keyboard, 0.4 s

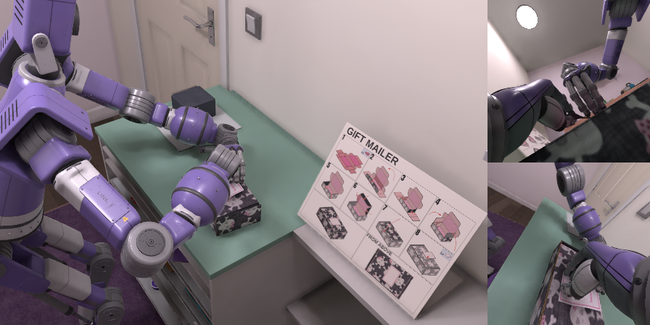R -82 940 1010, 1 100 4, -25 -4 97, 17, tips 15 31 124, 21 63 125, 4 63 125, -13 63 121. L -27 930 1050, 17 42 -89, -8 91 41, 0, tips 14 -41 124, 21 -52 124, 4 -52 125, -13 -46 122. Base. Camera 1817, 0 64 77, 100 -1 0

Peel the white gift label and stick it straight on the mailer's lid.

R> f1 L> thumb 0 2 1 index 0 -1 0 middle 0 -1 0
